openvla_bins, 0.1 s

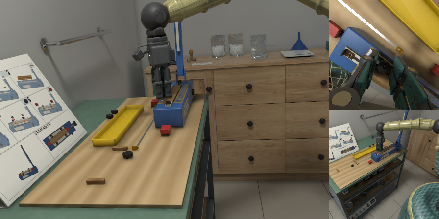R -7 -60 1113, 10 96 27, -22 -25 94, 31. Base. Camera 353, -10 -96 -28

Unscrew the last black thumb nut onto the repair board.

128 128 128 132 167 140 70 128 128 128
